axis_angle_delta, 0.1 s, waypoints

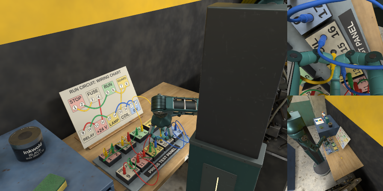R -38 300 65, 0 0 -100, -94 -35 0, 7, tips 0 -14 136, 7 4 133, -11 7 136. Base. Camera -763 -89 757, 73 48 -48, 53 -85 -4

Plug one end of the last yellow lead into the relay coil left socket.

position: 0.0 -0.1 -0.2; rotation: 0.35 0.12 0.93 0.7; gripper: 0.0; thumb: 0.0 0.5 -0.3; index: -0.3 -0.1 -0.2; middle: 0.8 -0.4 -0.5
base: 0.0 0.0 0.0
